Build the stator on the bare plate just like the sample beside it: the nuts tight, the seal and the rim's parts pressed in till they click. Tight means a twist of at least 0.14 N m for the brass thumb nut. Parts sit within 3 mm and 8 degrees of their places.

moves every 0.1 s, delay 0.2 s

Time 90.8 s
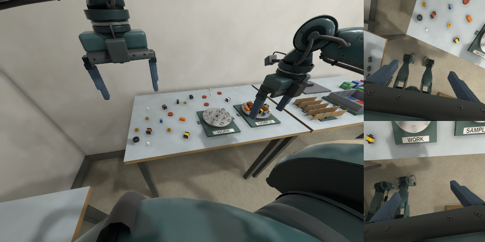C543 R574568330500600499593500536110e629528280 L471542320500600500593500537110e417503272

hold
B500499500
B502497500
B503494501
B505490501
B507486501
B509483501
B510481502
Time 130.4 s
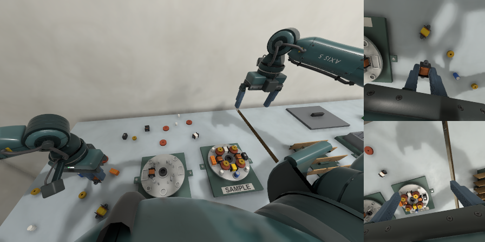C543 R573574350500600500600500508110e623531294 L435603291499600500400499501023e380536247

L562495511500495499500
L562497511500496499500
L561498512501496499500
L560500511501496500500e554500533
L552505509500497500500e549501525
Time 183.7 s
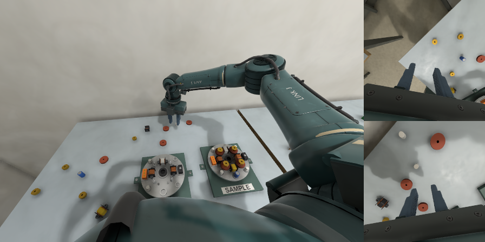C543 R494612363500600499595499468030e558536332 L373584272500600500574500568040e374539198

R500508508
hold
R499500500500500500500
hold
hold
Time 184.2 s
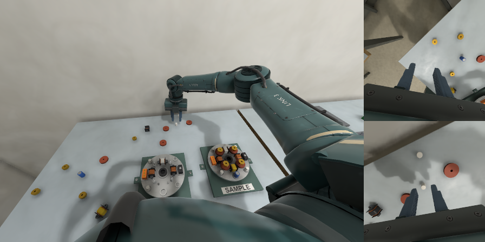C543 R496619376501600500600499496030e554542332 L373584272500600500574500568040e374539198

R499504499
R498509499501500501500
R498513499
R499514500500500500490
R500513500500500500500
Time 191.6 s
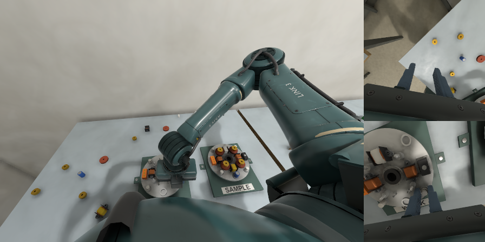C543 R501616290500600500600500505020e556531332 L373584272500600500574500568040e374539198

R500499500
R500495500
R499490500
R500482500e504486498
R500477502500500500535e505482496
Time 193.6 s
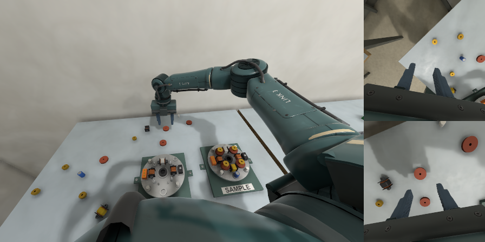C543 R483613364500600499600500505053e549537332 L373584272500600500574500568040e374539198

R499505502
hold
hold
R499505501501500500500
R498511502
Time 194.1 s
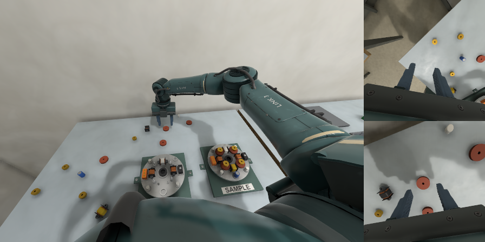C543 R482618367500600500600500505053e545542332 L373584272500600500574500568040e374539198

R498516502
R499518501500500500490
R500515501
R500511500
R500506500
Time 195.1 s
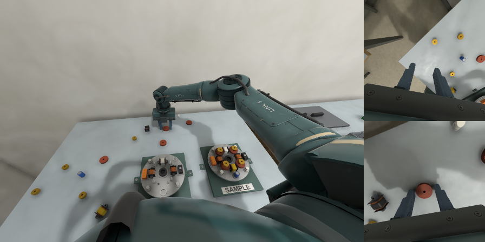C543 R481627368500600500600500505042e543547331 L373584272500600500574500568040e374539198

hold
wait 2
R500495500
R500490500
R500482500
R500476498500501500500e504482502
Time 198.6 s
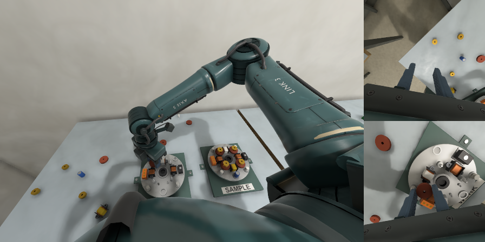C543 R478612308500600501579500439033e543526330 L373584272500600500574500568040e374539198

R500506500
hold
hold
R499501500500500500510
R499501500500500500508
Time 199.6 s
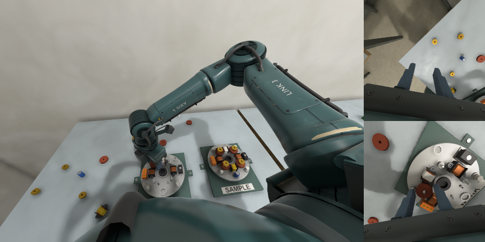C543 R478614308500600501580500439041e543527330 L373584272500600500574500568040e374539198

R500488500
R501484502500500500489
R505484516501497500500
R509487533502493499500
R513493547502490499500
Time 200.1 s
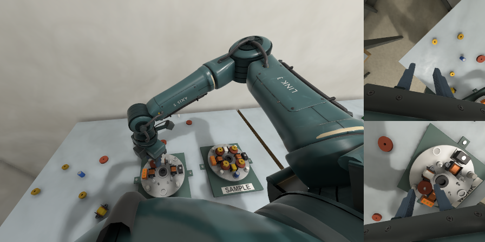C543 R478608309500600501580501440041e544525330 L373584272500600500574500568040e374539198

R515500555503487498500e519501502
R516504559504485498500
R516506559504483498500
R516507559505482498500
R516506559506481498500
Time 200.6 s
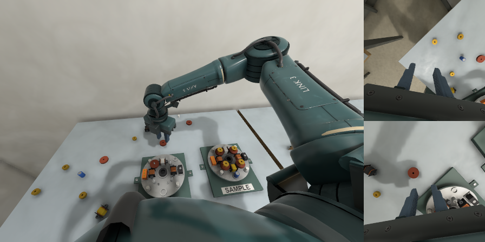C543 R485607336501600506591501459030e554525331 L373584272500600500574500568040e374539198

R516506559506481498500
R515506559506481499500
R515507559505482499500
R514508557505483500500
R513510553505484500500
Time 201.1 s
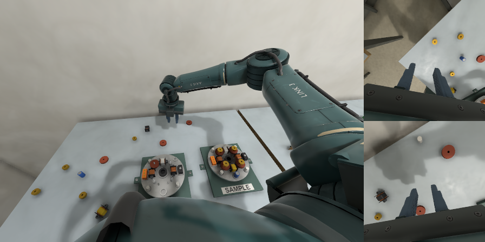C543 R492611365501599515599501489030e559531332 L373584272500600500574500568040e374539198

R511512547504487500500
R508514534503490500500
R504514520502494501500
R501508509502497501500
hold
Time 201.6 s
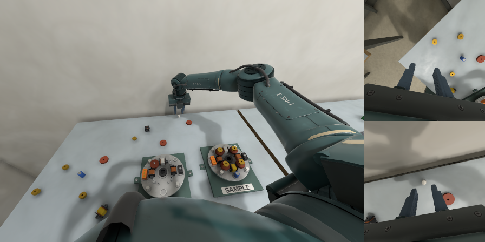C543 R499617391497598521599500515030e556540332 L373584272500600500574500568040e374539198

hold
hold
R498504500
R497509500499501500500
R497513500
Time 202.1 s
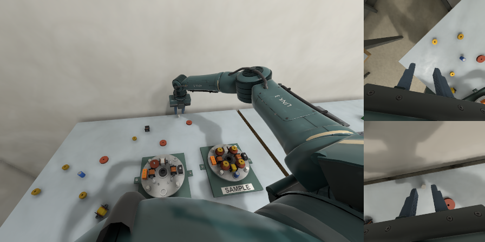C543 R499619393496597523598500518030e555542332 L373584272500600500574500568040e374539198

R498514502500500500490
R500512503
R500509502
R500505501
hold
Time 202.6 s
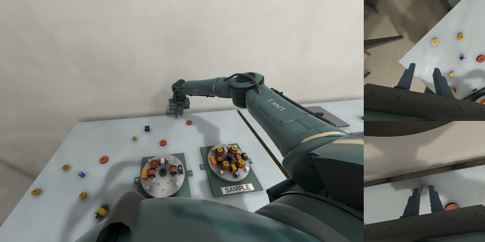C543 R498625394496597522599500517020e552546332 L373584272500600500574500568040e374539198

hold
R500500500500500500480
hold
hold
hold
hold
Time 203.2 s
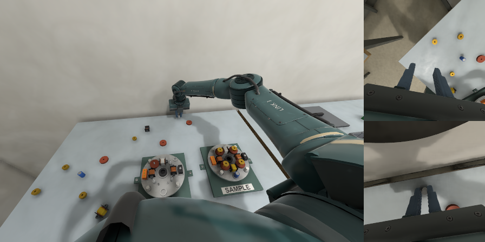C543 R498626394496597522599501517011e552547332 L373584272500600500574500568040e374539198

hold
R500496500
R500490500
R500482500
R500476498e505482501
R499471488500503500500
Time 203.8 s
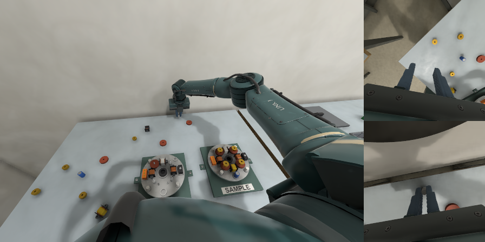C543 R498624394496597522599500517010e552546332 L373584272500600500574500568040e374539198

R499469475500506500500
R499475459499509499500
R499482448499512499500
R499489442500514499500
R499492441500515500500
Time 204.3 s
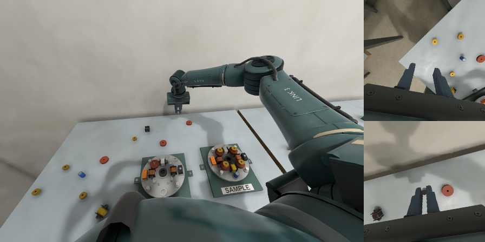C543 R498611387497597523599500511010e560534332 L373585272500600500574500568040e374539198

R498494440499516500500e504484496
R499496439499517500500e499484496
R498496439499517500500
R498495440499516500500
R498497439499514499500
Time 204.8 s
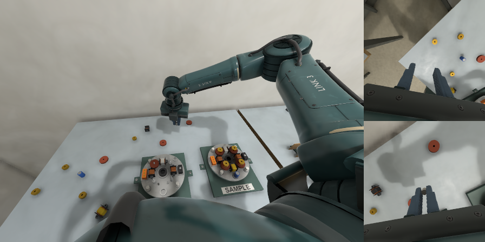C543 R498605352504597523598500481010e565523330 L373584272500600500574500568040e374539198

R498499441500513499500
R498505450500510500500
R499512460499508500500e481501501
R499518477
R499521493
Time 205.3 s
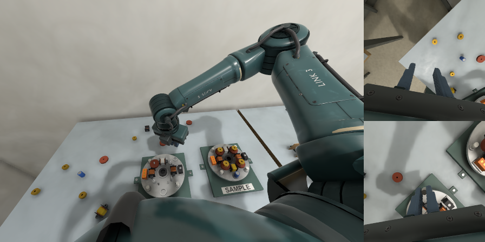C543 R497604322510597521591500458010e558520329 L373584272500600500574500568040e374539198

R500518500
R500512501
hold
hold
hold
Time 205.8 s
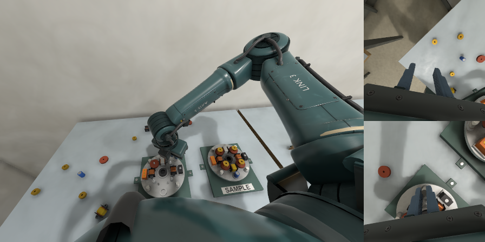C543 R497613316511597520589499454010e553524330 L373584272500600500574500568040e374539198

R500502499
R500504499501500501500
R500507499
R500507500
R500505500
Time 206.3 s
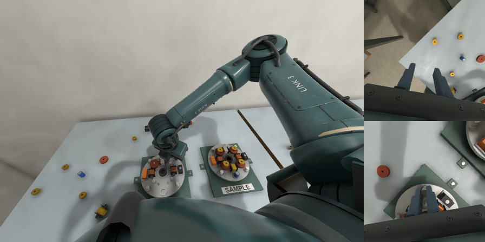C543 R497614316510597520589500454010e553525331 L373584272500600500574500568040e374539198

hold
hold
R501502500
R501501500
R501501501
hold
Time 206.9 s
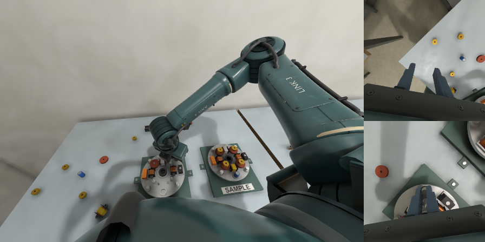C543 R498616316510597521589501454010e553525331 L373584272500600500574500568040e374539198

hold
hold
hold
R500501500
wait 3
R500504500
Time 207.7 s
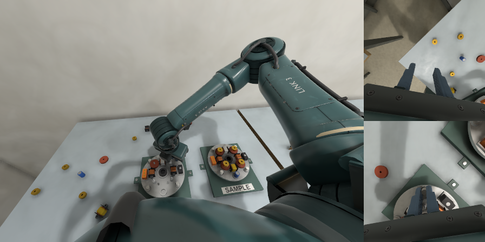C543 R498616316510597520589501454010e553526331 L373584272500600500574500568040e374539198

R500507500
R500510500
R500512500
R500512501
hold
R500507500
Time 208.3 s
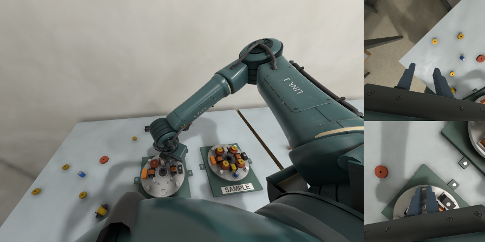C543 R497617316510597522589501455010e552526331 L373584272500600500574500568040e374539198

R500503500
R500502500
R500501500
hold
hold
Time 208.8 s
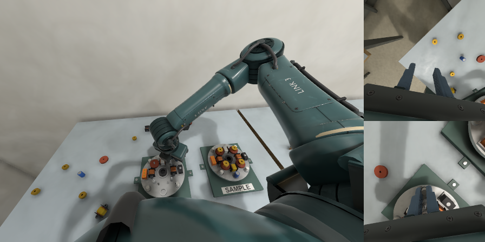C543 R498616316510597521589500454010e553526331 L373584272500600500574500568040e374539198

R500501500500500500510
R500501500500500500508
hold
hold
R500498500
R500493500
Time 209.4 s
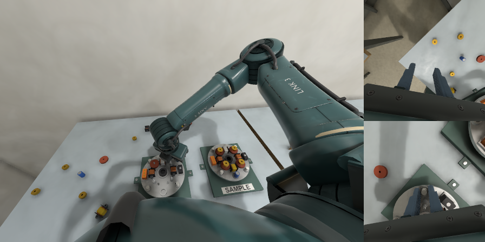C543 R498617316510597520589500454018e553526331 L373584272500600500574500568040e374539198

R499485500
R499478499
R503478509500498501535
R508483528499494501500e527489497
R512491545497490501500e535496497
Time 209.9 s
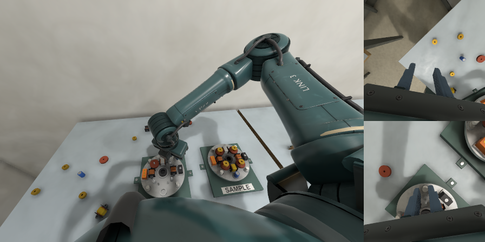C543 R497612315510597520589501455018e554523330 L373584272500600500574500568040e374539198

R515500555495485501500e536505497
R516506561494481502500
R517508562493479502500
R517509561493478501500
R517509561494478500500
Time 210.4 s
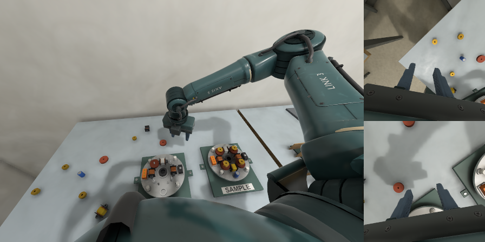C543 R503607339503599515597501475053e571523329 L373584272500600500574500568040e374539198

R517511559494479500500
R516513554495481500500
R513515544496484499500
R508516530498489499500
R503513515499494500500
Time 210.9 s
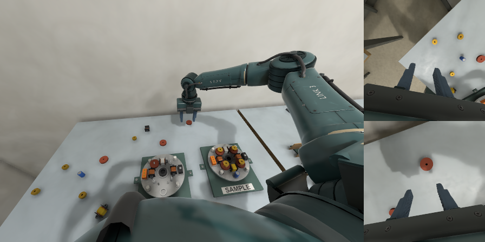C543 R512613371499600503599501511053e573533330 L373584272500600500574500568040e374539198

R500506506
hold
hold
hold
R500506501500500499500
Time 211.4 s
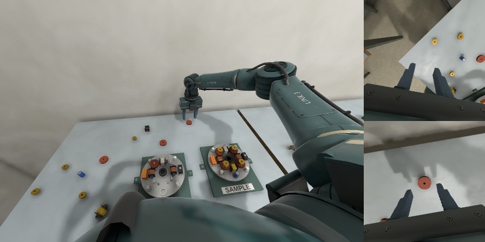C543 R514618380499600500598501522053e568539332 L373584272500600500574500568040e374539198

R500511502
R500516502
R500517501500500499490
R500515500
R500511500
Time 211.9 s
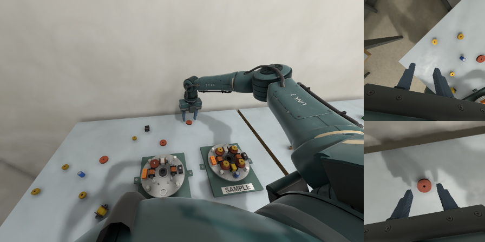C543 R514622380500600500598500522053e566541332 L373584272500600500574500568040e374539198

R500506501
hold
hold
R500500499500500500484
hold
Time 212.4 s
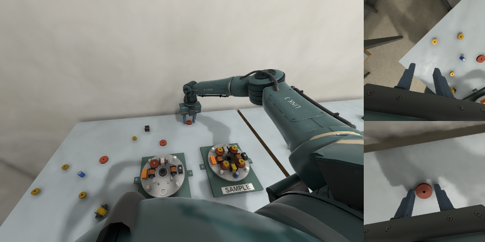C543 R514627380501600500598499522043e565544332 L373584272500600500574500568040e374539198

hold
hold
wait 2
R500495500
R500490500e501490501
R500483500e502488500
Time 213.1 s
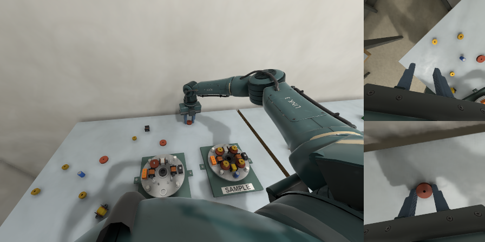C543 R514627380501600500598499522033e565544332 L373584272500600500574500568040e374539198

R499477498500499500500e507487498
R497471488500496500500e511483498
R493469476500493500500e515478496
R488474460500490500500e516478495
R484481449499487500500
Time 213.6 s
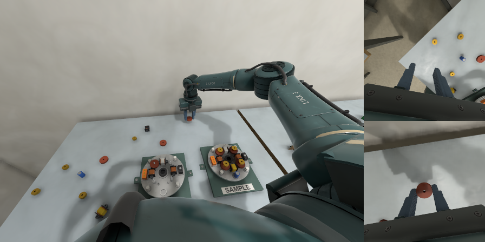C543 R514617378501600501597499524033e568537331 L373584272500600500574500568040e374539198

R483489443499484500500
R482492442500482500500
R482494442500482500500
R481495441499482500500
R481495440499482500500e488491501
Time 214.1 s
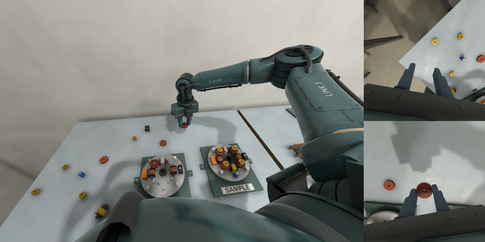C543 R506608352500600501588499548033e574529329 L373584272500600500574500568040e374539198

R482496441499482500500e483489501
R483499445499484500500e479493502
R485502451500486500500
R488507464500490500500
R492510478499494500500
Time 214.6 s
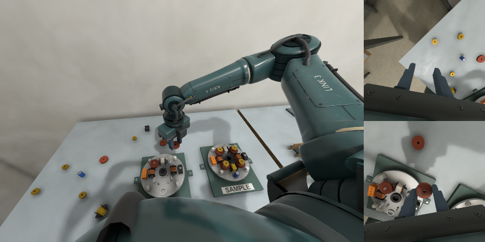C543 R497605321500600500568500573033e567524330 L373584272500600500574500568040e374539198

R496508490
hold
hold
hold
R500503501
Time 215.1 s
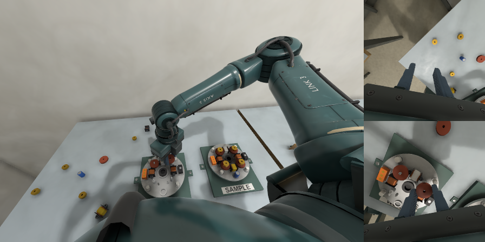C543 R493608310500600500560500580033e560525331 L373584272500600500574500568040e374539198

R500505501
R500507500
R500508500
hold
R500502500
